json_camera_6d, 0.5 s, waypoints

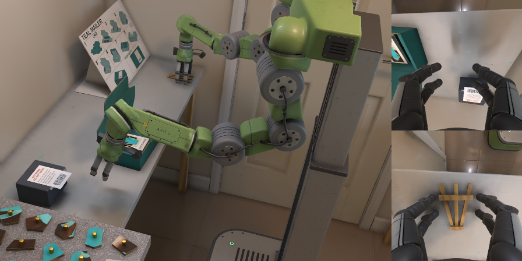R -56 -248 2167, -8 79 61, -18 59 -79, 76, tips 19 -47 147, 18 45 147, -18 46 147, -18 -46 147. L -282 111 1488, -33 60 73, -31 66 -68, 59, tips 19 37 147, 18 -38 147, -18 -37 147, -18 38 146. Base. Camera 1135, 7 -79 -61
{"right": {"position": [-0.056, -0.248, 2.167], "rotation": [0.981, 0.171, -0.096, -0.180, 0.586, -0.790], "gripper": 0.076, "thumb": [0.019, -0.047, 0.147], "index": [0.018, 0.045, 0.147], "middle": [-0.018, 0.046, 0.147], "ring": [-0.018, -0.046, 0.147]}, "left": {"position": [-0.282, 0.111, 1.488], "rotation": [0.892, 0.451, 0.029, -0.314, 0.664, -0.678], "gripper": 0.059, "thumb": [0.019, 0.037, 0.147], "index": [0.018, -0.038, 0.147], "middle": [-0.018, -0.037, 0.147], "ring": [-0.018, 0.038, 0.146]}, "base": [0.000, 0.000, 0.000]}

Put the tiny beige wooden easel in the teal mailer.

{"right": {"position": [-0.055, -0.247, 2.167], "rotation": [0.981, 0.171, -0.096, -0.180, 0.586, -0.790], "gripper": 0.041, "thumb": [0.019, -0.036, 0.145], "index": [0.018, 0.032, 0.145], "middle": [-0.018, 0.032, 0.145], "ring": [-0.018, -0.032, 0.145]}, "left": {"position": [-0.282, 0.111, 1.488], "rotation": [0.892, 0.451, 0.029, -0.314, 0.665, -0.677], "gripper": 0.059, "thumb": [0.019, 0.037, 0.147], "index": [0.018, -0.037, 0.147], "middle": [-0.018, -0.038, 0.147], "ring": [-0.018, 0.038, 0.146]}, "base": [0.000, 0.000, 0.000]}
